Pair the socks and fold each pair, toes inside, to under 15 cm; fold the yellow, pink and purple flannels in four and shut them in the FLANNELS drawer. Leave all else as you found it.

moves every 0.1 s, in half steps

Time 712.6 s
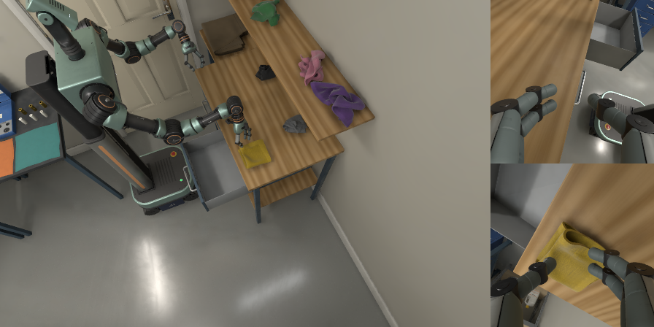C564 R480816436511597477549515586041t500471645i512529646m488528647e398773426 L409810564535568436418488443040t500529645i512472646m488472646e317782569

R523504485518530503500
R523504485518530503500
R523502485516530502500
R523504485516532502500
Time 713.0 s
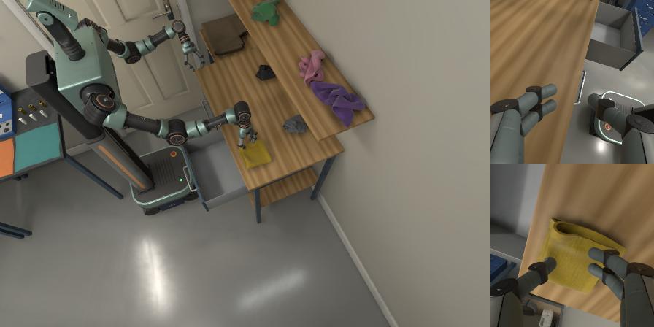C564 R485818433505599487566506574041t500471645i512529646m488528647e405767422 L410810564535568436418488443040t500529645i512472646m488472646e317782569

R523502483516532502500
R523504483517532500500
R521502484517530500500
R520504486516530502500
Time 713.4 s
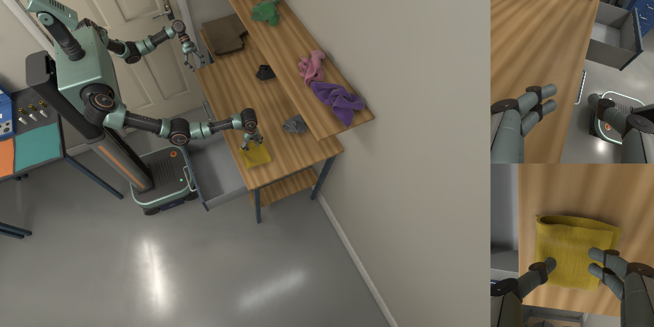C564 R490819431502600498582499557041t500471645i512529646m488528647e410761419 L410810564535568436418488443040t500529645i512472646m488472646e317782569

R521504484516530502500
R520502486516530502500
R520502486515528501500
R512500492511518500500
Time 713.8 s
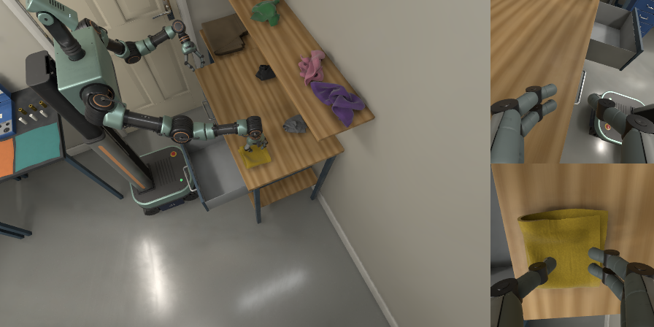C564 R495820428501600510593496538041t500471645i512529646m488528647e415752416 L410810564535568436418488443040t500529645i512472646m488472646e317782569

hold
hold
hold
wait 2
R496496500
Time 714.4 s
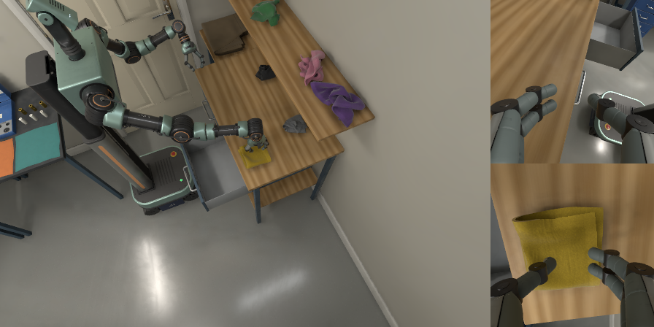C564 R496820428501599512594494535041t500471645i512529646m488528647e416752416 L410810564535568436418488443040t500529645i512472646m488472646e317782569

R493496502
hold
hold
hold
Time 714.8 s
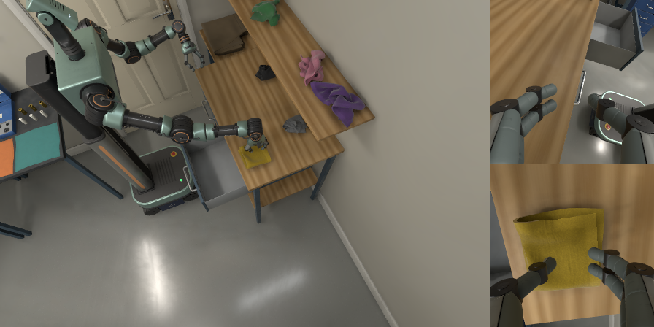C564 R495820428502599512594494535041t500471645i512529646m488528647e415753416 L410810564535568436418488443040t500529645i512472646m488472646e317782569

R494506498
R493516497497500501500
R493522497
R493520497497500501500
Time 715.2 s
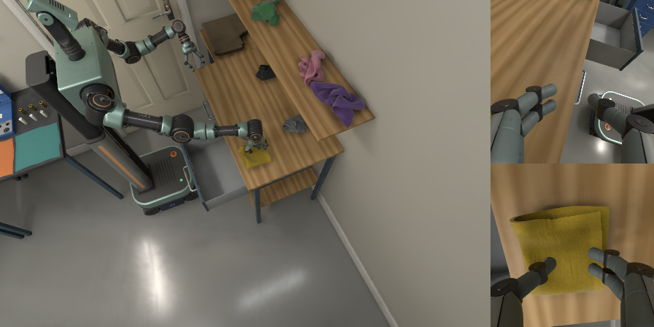C564 R495824427501599510594496535041t500471645i512529646m488528647e416752416 L410810564535568436418488443040t500529645i512472646m488472646e317782569

R493520497
R493520497
R494516498498500499500
R494510500
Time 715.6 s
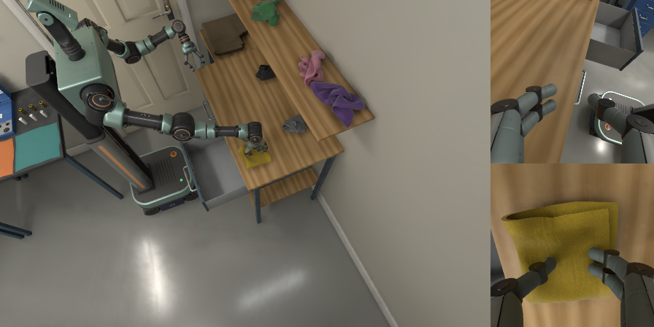C564 R494828427500600509594496535041t500471645i512529646m488528647e417750417 L410810564535568436418488443040t500529645i512472646m488472646e317782569

R496508500
R494508500e519464511
R494508500e514468509
R492508499e501498503
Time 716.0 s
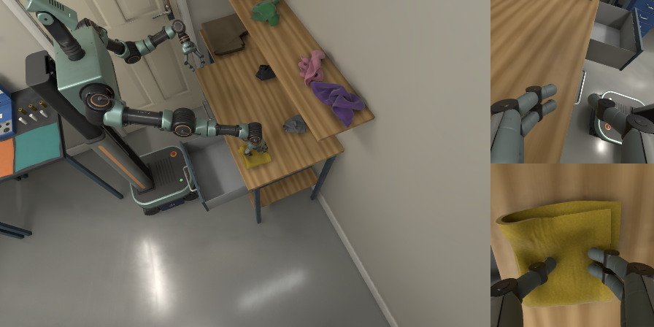C564 R494830427501600509594496535041t500471645i512528646m488528646e419744419 L409810564535568436418488443040t500529645i512472646m488472646e317782569

R487508495e482540491
R479506492t500500501e467572481
R472506489
R468504488t500498501
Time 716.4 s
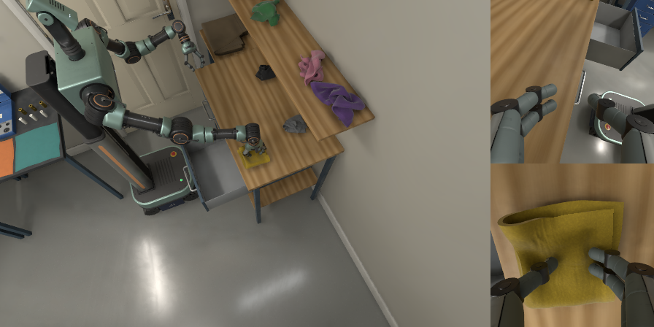C564 R492830426501600509593496535040t500473645i512529646m488529646e414756416 L409810564535568436418488443040t500529645i512472646m488472646e317782569

R468504488i500499501
R472504489t500496501
R472506489
R472506489t500496501i500498500
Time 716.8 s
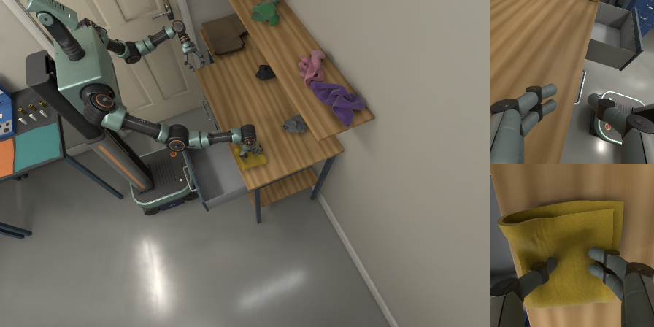C564 R487830424501600509594496535040t500472645i512529647m488529646e408764412 L409810564535568436418488443040t500529645i512472646m488472646e317782569

R470504489t500496501m500498501
R470504489
R470506489i500498499
R470506489t500496500
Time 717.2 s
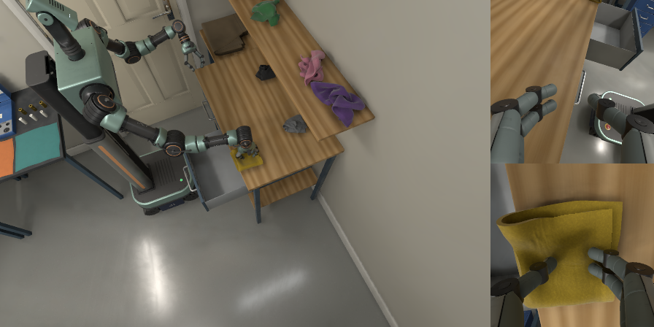C564 R483830423501600509594495535040t500471646i512528647m488529647e403769408 L409810564535568436418488443040t500529645i512472646m488472646e317782570

R470506489
R470506489m500499499
R470506489t500496501
R470506489
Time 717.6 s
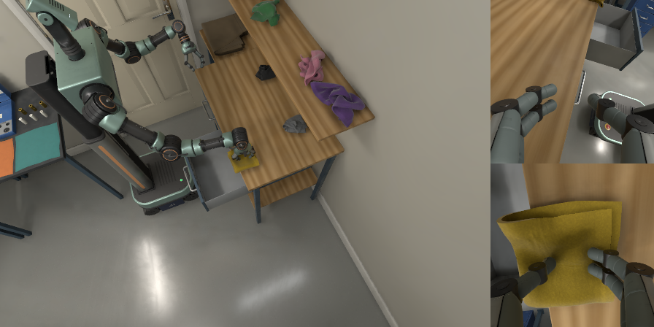C564 R478830421501600509594495535041t500470645i512528646m488528646e399773404 L409810564535568436418488443040t500529645i512472646m488472646e317782569

R480504490
Rt500497501
R493506497
hold
Rt500498500i500500501
R493502497t500493500i500505500m500505500
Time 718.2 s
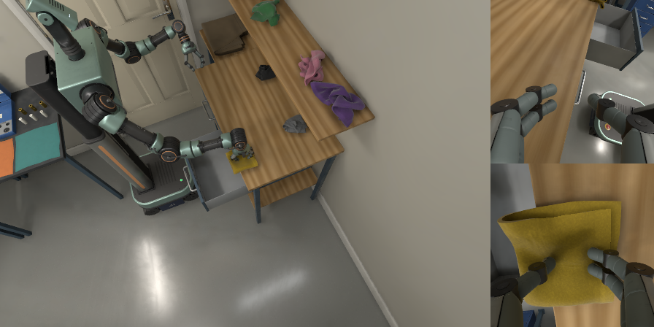C564 R477830420501600509594496535041t500470646i512528646m488528646e397774403 L409810564535568436418488443040t500529645i512472646m488472646e317782569

R493486497t500486500i500513500m500513501
R493470497t500484500i500515500m500514501
R495458496t500486500i500514500m500514501
R493456495501500498500t500497500i500503500m500505500
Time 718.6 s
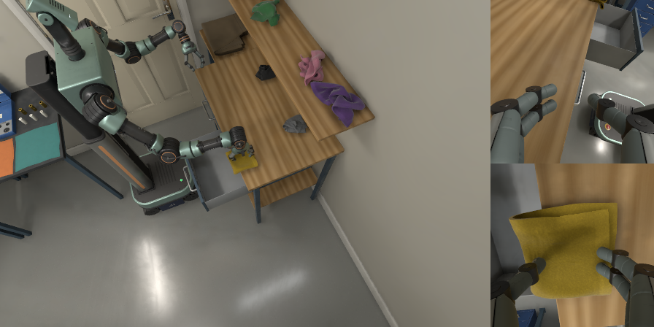C564 R476825420501600509594496535070t500455646i512542647m488541647e397773402 L410810564535568436418488443040t500529645i512472646m488472646e317782569

R482468491504500489500t500504500i500498500m500499499
R470486489508500479500t500506500m500496499
R465492485510500474500 L498498499
R465492485510500474500
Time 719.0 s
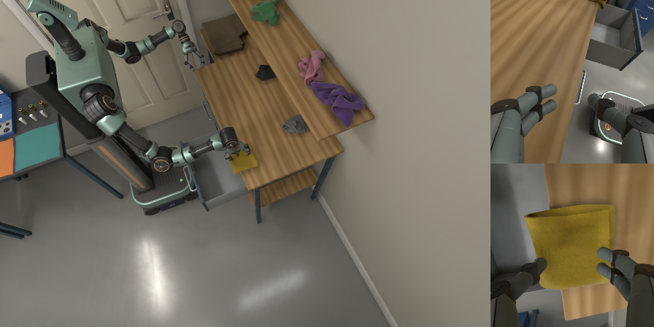C564 R471821418513598513592483534064t500459646i512540647m488540646e387777390 L410810564535568436418488443040t500529645i512472646m488472646e317782570

R466494487510500474500i500499500
R466494489510500474500
R466494487510500474500
R466494487510500474500
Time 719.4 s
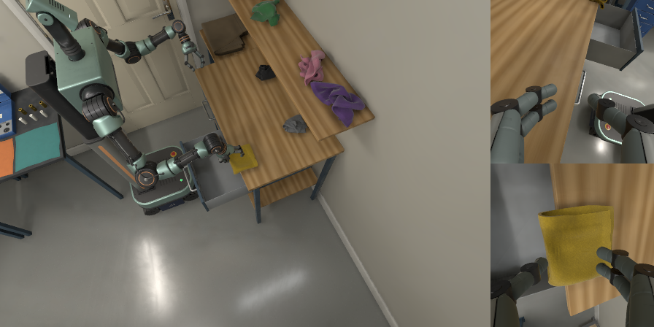C564 R465820416532593520587463533063t500459646i512540647m488539646e373775373 L410810564535568436418488443040t500529645i512472646m488472646e317782569

R466494487510500474500
R466496487511500472500
R474508490511500470500
R483520494511500470500
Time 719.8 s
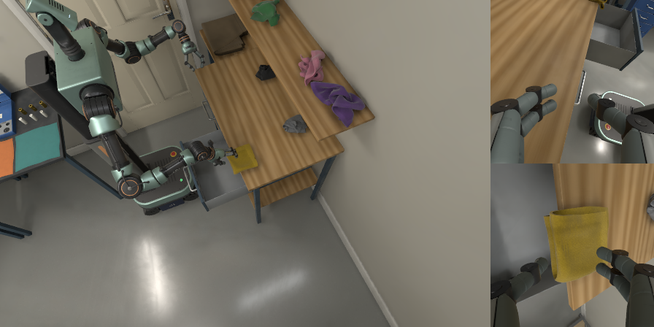C564 R459820413550583526578444529063t500459646i512539647m488539646e362765357 L410810564535568436418488443040t500529645i512472646m488472646e318782569

R489526496512502468500
R488524498512502468500
R486526497510500467500
R487526495510500467500
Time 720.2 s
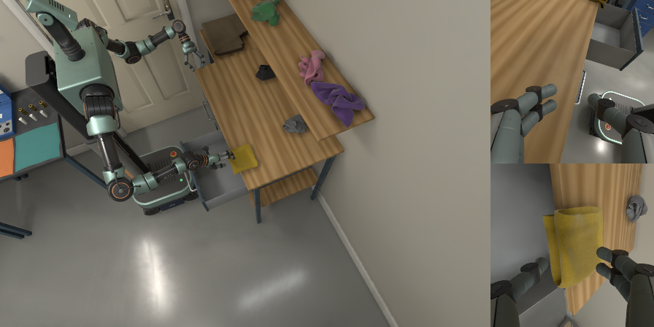C564 R457825413567567532563426523063t500459646i512539647m488539646e352765355 L410810564535568436418488443040t500529645i512472646m488472646e318782569

R487526495510502467500
R489524496511502470500
R499518502507500481500
R514512507
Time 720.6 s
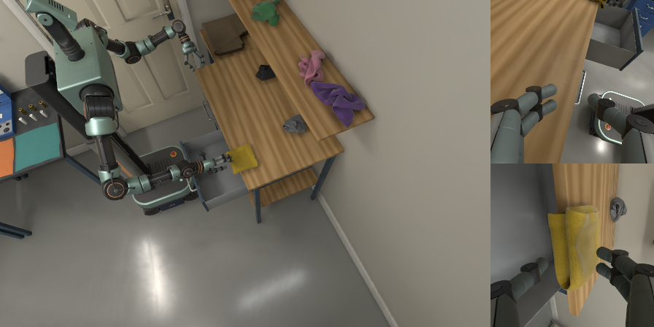C564 R456830412579550535547414517063t500459646i512539647m488539646e343771360 L410810564535568436418488443040t500529645i512472646m488472646e318782569

R522506508
R521508508
R521506508
R519506507
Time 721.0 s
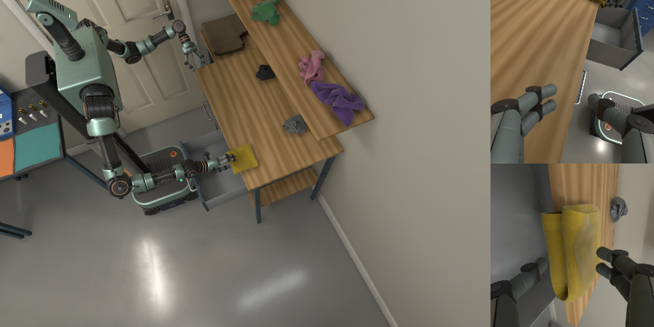C564 R461832414579550535547413517063t500459646i512539647m488539646e345776365 L410810564535568436418488443040t500529645i512472646m488472646e318782569

R511502504
hold
hold
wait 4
R500498500
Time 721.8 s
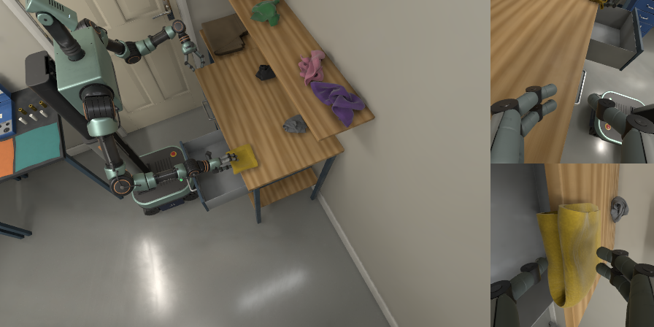C564 R463833415579550535547414518063t500459646i512539647m488539646e346777366 L410810564535568436418488443040t500529645i512472646m488472646e318782569

hold
hold
hold
R499504502t500505500i500495500m500495500
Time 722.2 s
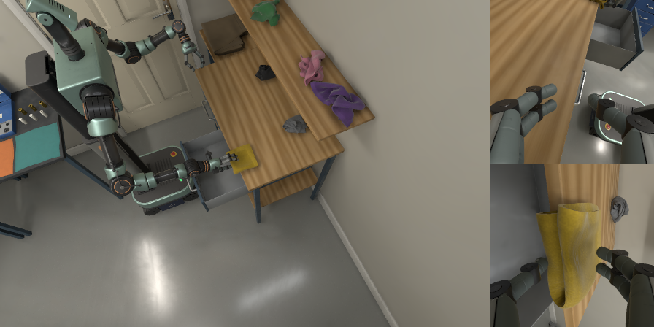C564 R463833415579550535547414518063t500460646i512539647m488539646e347777366 L410810564535568436418488443040t500529645i512472646m488472646e318782569

R501510503
R506510502t500505500i500495500m500495500
R509506504t500505500i500495500m500495500
R507504503t500505500i500495500m500495500
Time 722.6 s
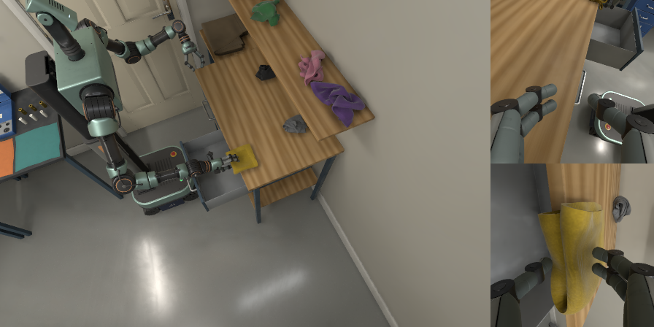C564 R465835415579550535547413517050t500466646i512533647m488533646e347779369 L410810564535568436418488443040t500529645i512472646m488472646e318782569

R506502502t500505500i500495500m500495500
R504500501t500505500i500495500m500495500
R502500501t500505500i500495500m500495500
R500498500t500505500i500494500m500495500
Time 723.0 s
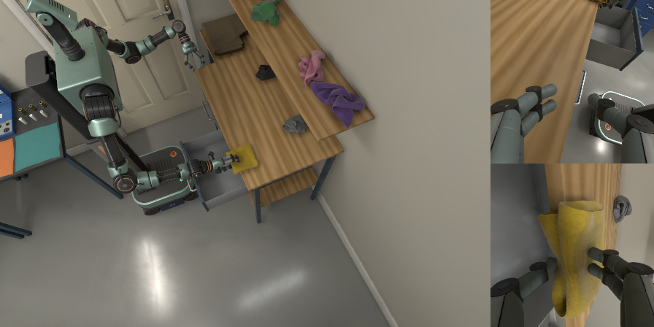C564 R466836416579550535547413518039t500472646i512527647m488527646e348780370 L410810564535568436418488443040t500529645i512472646m488472646e318782569

Rt500505500i500494500m500495500
R498496499t500505500i500494500m500495500
R498494499t500506500i500494500m500495500
R497492501t500506500i500494500m500495500
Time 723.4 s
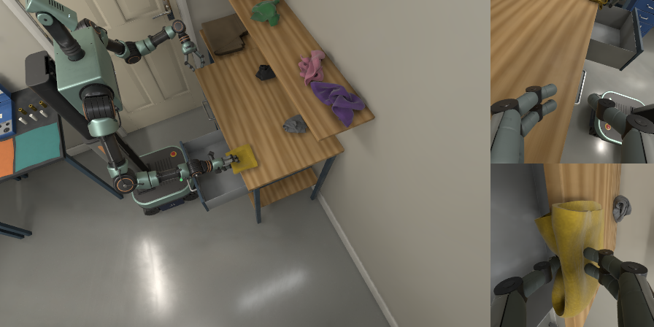C564 R465835415579550535547414518029t500476646i512522647m488523647e348780370 L410810564535568436418488443040t500529645i512472646m488472646e318782569

R497492501t500506500i500494500m500495500
Rt500506499i500493499m500495500
R498494499t500502499i500493499m500494500
R498494499i500493499m500494499
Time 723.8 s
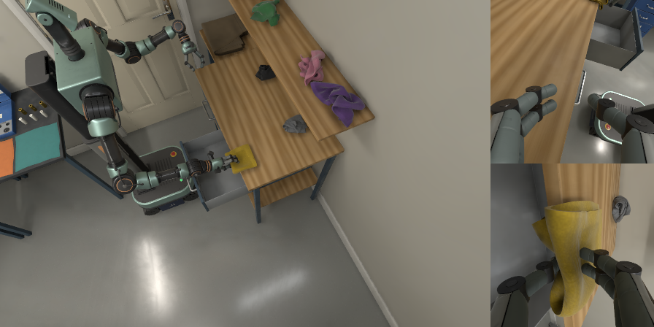C564 R465834415579550535547414518022t500478646i512516647m488518647e348779369 L410810564535568436418488443040t500529645i512472646m488472646e318782569

R498494499i500493499m500493499 L498498499
R498494499i500493499m500494499
Rt500501500m500494500
R496500499i500493500m500494500
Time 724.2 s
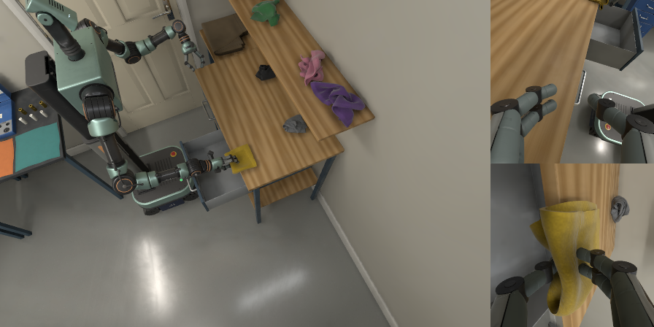C564 R465834415579550535547414518019t500477646i512513648m488514648e348779369 L410810564535568436418488443040t500529645i512472646m488472646e318782569

Ri500493499m500493499
Ri500492499m500492499
Ri500491498m500492499
Ri500496498m500492499
Rt500506498i500494497m500495497
Rt500510497i500491496m500493496
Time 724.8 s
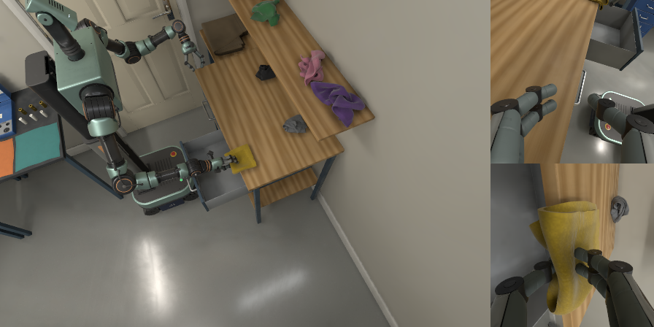C564 R465834415579550535547413518017t500476646i512510648m488511648e348779369 L410810564535568436418488443040t500529645i512472646m488472646e318782569

Rt500513496i500489496m500490496
Ri500489496m500490496
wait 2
R498498499
R498494499
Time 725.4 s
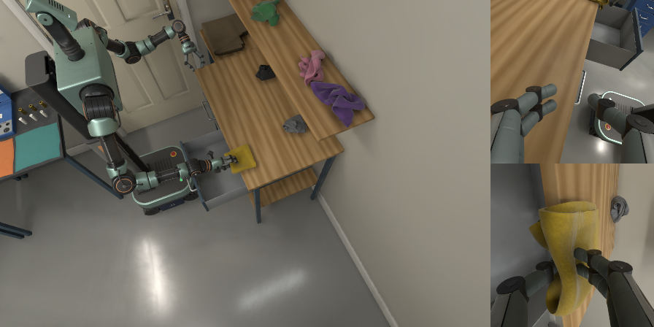C564 R465833415579550535547413518014t500479646i512509648m488511648e348779368 L410810564535568436418488443040t500529645i512472646m488472646e318782569

R498490499
R500486500
R501484503
R503484503
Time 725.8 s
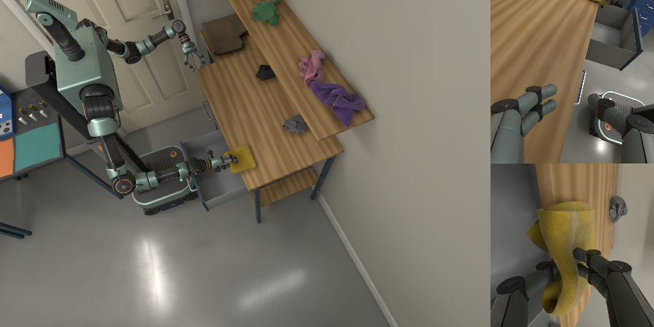C564 R465831415579550535547414518013t500479646i512509648m488510647e348778367 L410810564535568436418488443040t500529645i512472646m488472646e318782569

R504482501
R504484501
R502488501
hold
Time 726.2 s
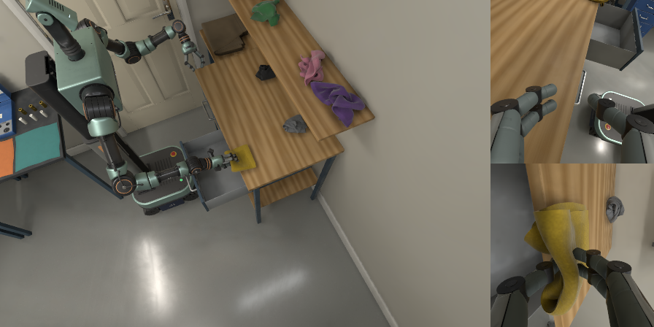C564 R466829416579550535547414518013t500479646i512508648m488509647e349777366 L410810564535568436418488443040t500529645i512472646m488472646e318782569

hold
hold
R499482502498500506500
R501466503495500513500
R506458502494500517500
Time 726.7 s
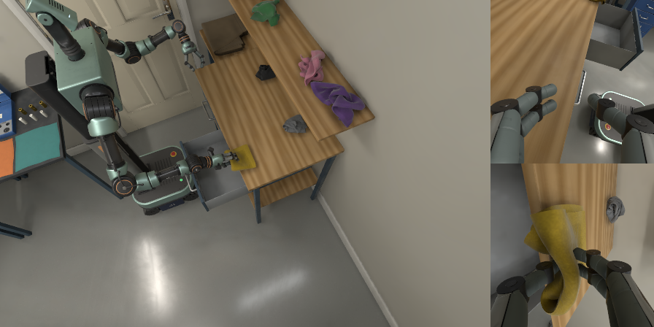C564 R466826416577554534551416519013t500479646i512508648m488509647e351775364 L410810564535568436418488443040t500529645i512472646m488472646e318782569

R506460502493500519500
R505460504493500519500
R504462501494500517500
R496464499494500517500
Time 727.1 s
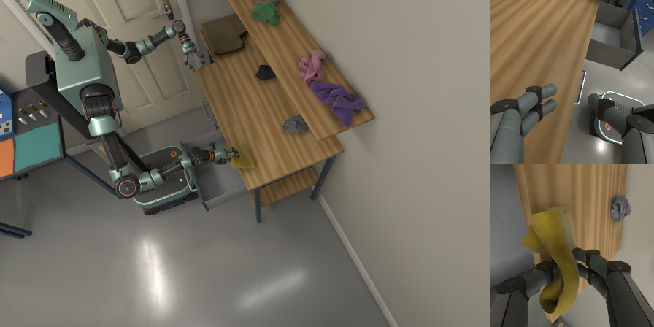C564 R468818416569566531561425523013t500479646i512508648m488509647e358770360 L410810564535568436418488443040t500529645i512472646m488472646e318782569

R489468494494500515500
R484472492494500515500
R485472490494500515500
R486470493494500515500
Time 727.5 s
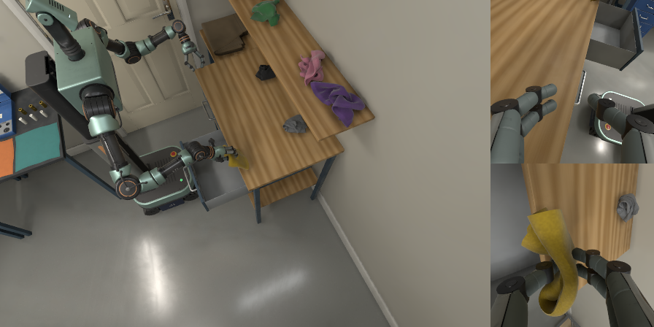C564 R465812415561574528570433526012t500479646i512507647m488509647e363763355 L410810564535568436418488443040t500529645i512472646m488472646e318782569

R484474492494500515500
R476486491496500511500
R466498487497500507500
R463506486497500507500
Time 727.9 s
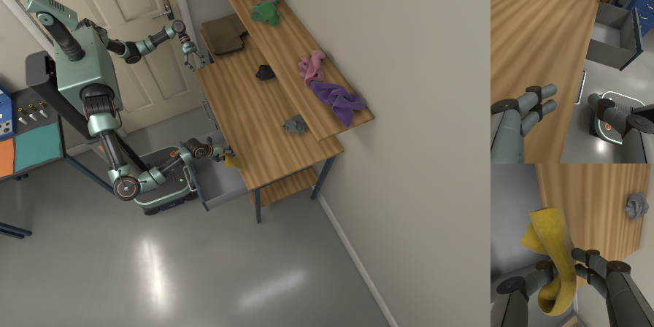C564 R461810413555580526575440528012t500478646i512507647m488508647e365754350 L410810564535568436418488443040t500529645i512472646m488472646e318782569

R463508484497500507500
R463508486497498507500
R463506486498498506500
R464506487498500506500
